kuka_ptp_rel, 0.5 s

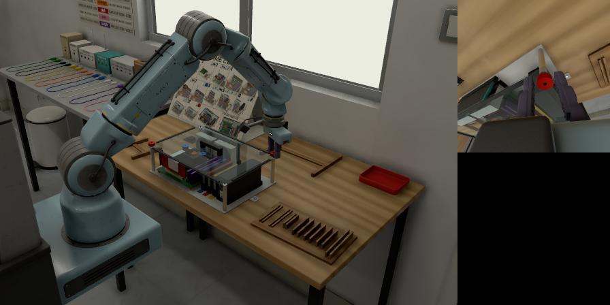R joints 17 44 8 91 -22 54 2, 616 -113 114, 0 0 -100, -36 -93 0, 28. Torso joints 472. Base. Camera -358 -864 742, 64 61 -46, 69 -72 0

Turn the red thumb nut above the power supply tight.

PTP_REL {A1 9.88, A2 0.38, A3 14.19, A4 3.14, A5 -13.64, A6 0.50, A7 -52.05}
